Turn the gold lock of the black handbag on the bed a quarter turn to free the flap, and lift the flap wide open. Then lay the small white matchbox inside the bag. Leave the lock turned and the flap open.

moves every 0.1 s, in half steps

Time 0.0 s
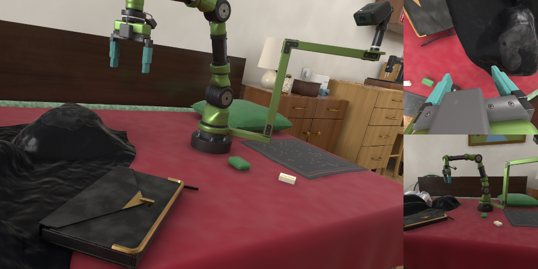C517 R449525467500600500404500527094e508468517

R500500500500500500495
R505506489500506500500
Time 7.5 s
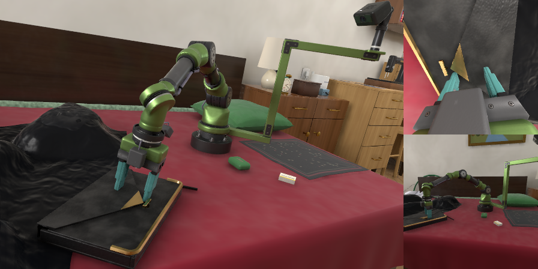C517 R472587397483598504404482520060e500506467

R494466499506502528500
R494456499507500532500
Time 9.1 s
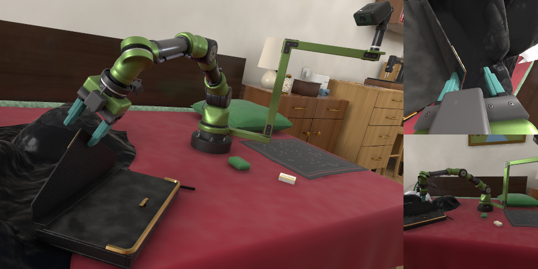C517 R437559405448585511417447518060e500503468

R440518514
R444524512
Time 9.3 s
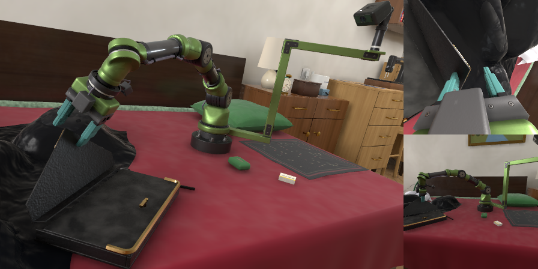C517 R430561406449585511417447518060e497505468

R448530511
R455532509
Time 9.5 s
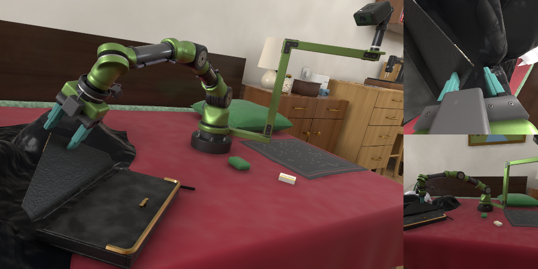C517 R425564407448585511417447518060e494508468

R466532507
R474528505
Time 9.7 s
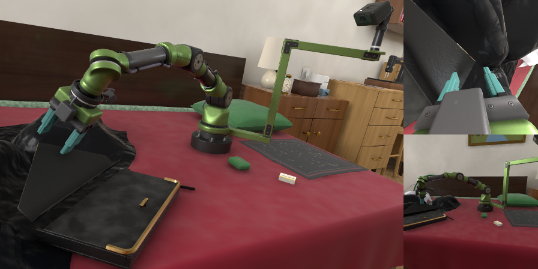C517 R421568408448585511417447518060e491510468

R483520502
R489512502
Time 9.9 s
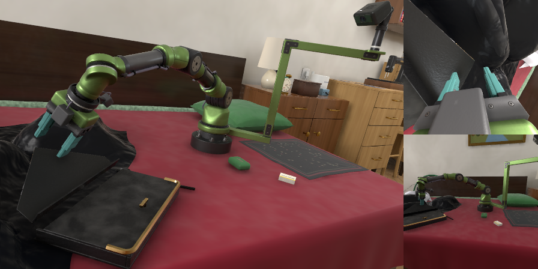C517 R420570408448585511417447518060e490512468

R496506501
hold
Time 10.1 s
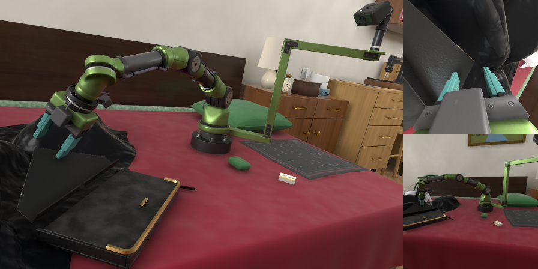C517 R419570408448585511417447518060e490512468

hold
hold
R521490507504498501500
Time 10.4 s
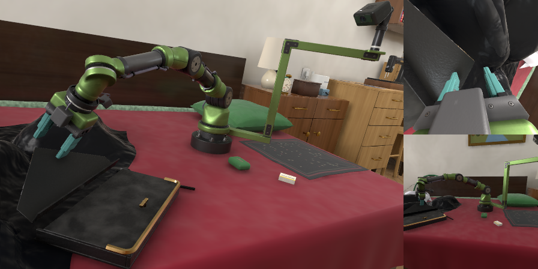C517 R419570408448585511417447518060e490512468

R546480514506494499500
R571470524506490499500
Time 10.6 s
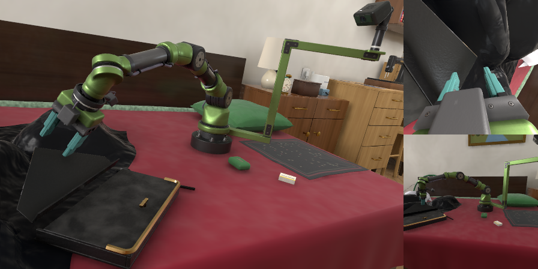C517 R424568410448585512417447515060e493507469

R594466531508488500500
R611470536515484499500e559420541
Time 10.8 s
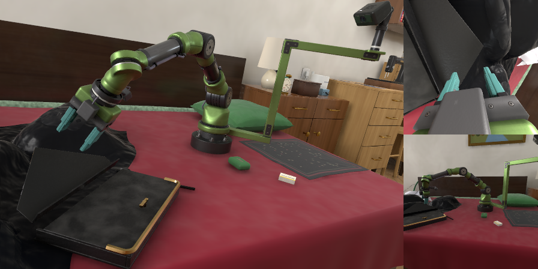C517 R434564413447584511416446510060e500497473

R618480540519480496500
R622486541521476496500
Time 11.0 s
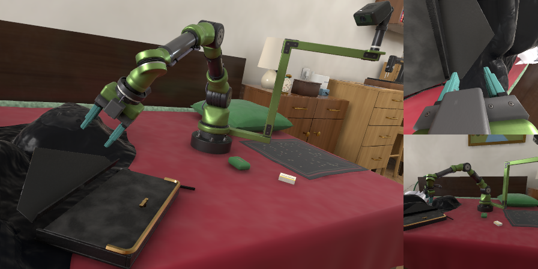C517 R447562417447584513415447499060e506489478

R622490541521476496500
R622492541521478496500
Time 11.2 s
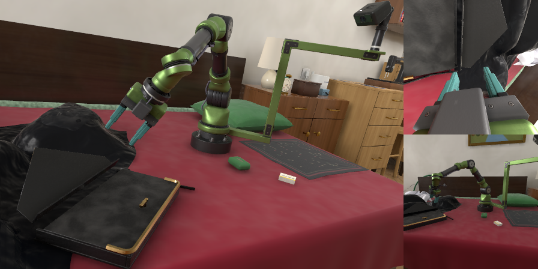C517 R460561422447583514416448487060e512483483

R622492541521476496500
R624494541521476496500
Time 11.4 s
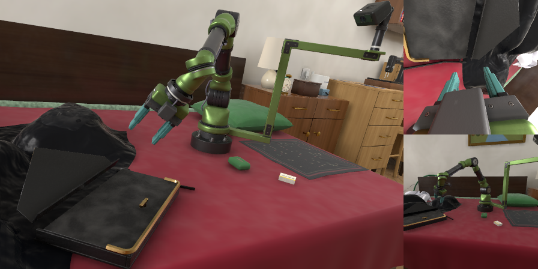C517 R470560425446583515416450479060e517479487

R624496541523476497500
R624498539523476497500
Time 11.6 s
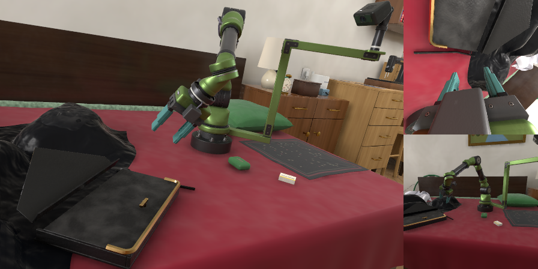C517 R487559431445582517419453464060e522477490

R623502539521476496500
R622506541522478494500
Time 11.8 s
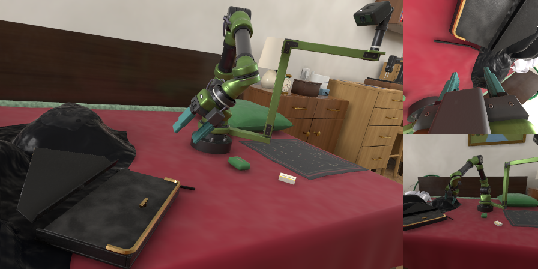C517 R497559434444581518422456456060e526475493

R622508541522480494500
R622510541519480496500
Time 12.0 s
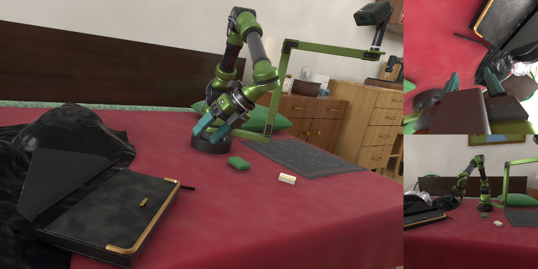C517 R514560440444581520426463444060e529475494

R623514539519478496500
R623516539520478494500
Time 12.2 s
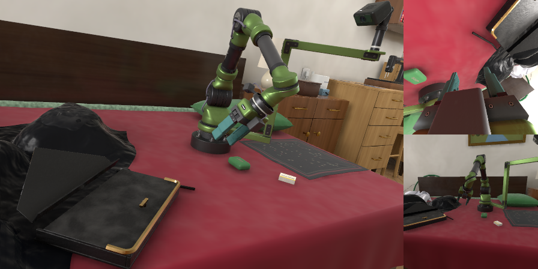C517 R527561444443580521431468435060e533476494

R622518541520480494500
R620520540520480494500
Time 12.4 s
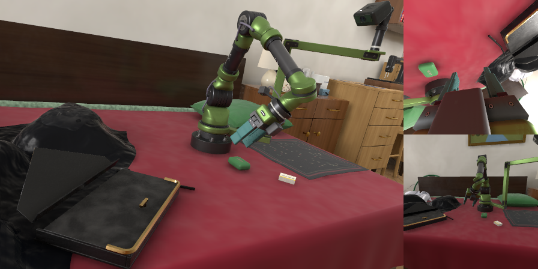C517 R537563447443580522434473430060e538477492

R618522540519480496500
R619524538519480496500
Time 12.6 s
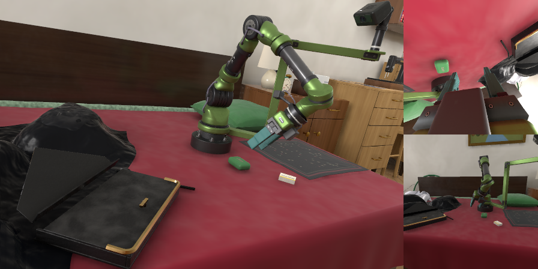C517 R554566453443578523441481421060e543480490

R619526538520480494500
R616532540518482494500
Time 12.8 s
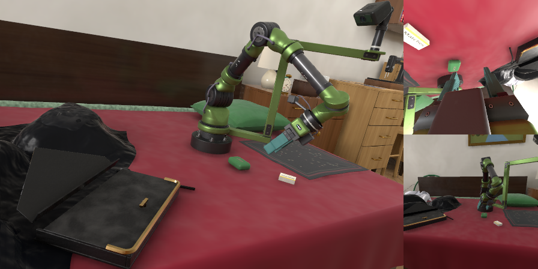C517 R567568457442578525447488416060e550484487

R613538537515482495500
R601546532513486497500
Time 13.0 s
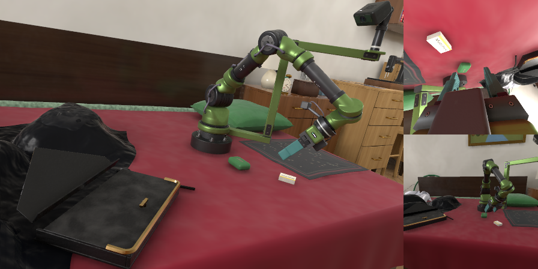C517 R579572462442577526453494412060e557490485

R586548527509490496500
R561540519507494497500
